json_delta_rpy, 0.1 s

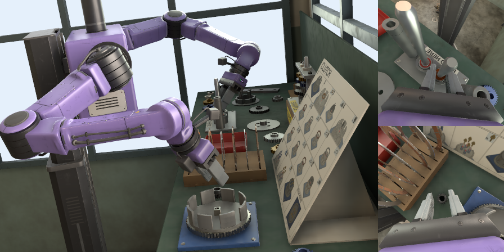R 271 -486 871, 46 26 -85, 50 -87 0, 38. L 419 88 875, -63 -17 -75, -26 96 0, 27. Base. Camera 84 -1526 1341, 13 94 -30, 98 -17 -13

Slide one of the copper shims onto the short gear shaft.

{"left": {"grip": 0.39}}
